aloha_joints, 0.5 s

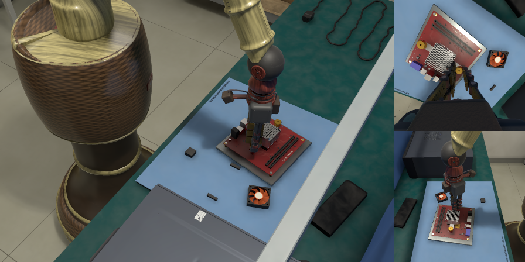R joints 22 24 40 87 0 28 -28, 543 -203 86, 0 -1 -100, 12 -99 1, 18. Torso joints 264. Camera 521 -964 997, -11 64 -76, 99 17 0
[0.378, 0.427, 0.690, 1.527, -0.006, 0.487, -0.491, 0.14, 0.264]

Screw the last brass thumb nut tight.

[0.380, 0.424, 0.693, 1.529, 0.002, 0.481, 0.718, 0.00, 0.264]
